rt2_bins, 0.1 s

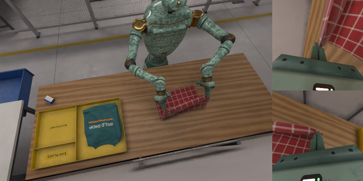R 727 -174 152, 74 6 -67, 39 -85 36, 2. L 691 182 159, 75 3 -66, -66 -5 -75, 2. Base. Camera 991 -414 1137, -42 6 -91, 18 98 -3

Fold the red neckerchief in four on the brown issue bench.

0 121 128 125 128 132 129 255 119 129 125 128 129 129 254 128 128 128
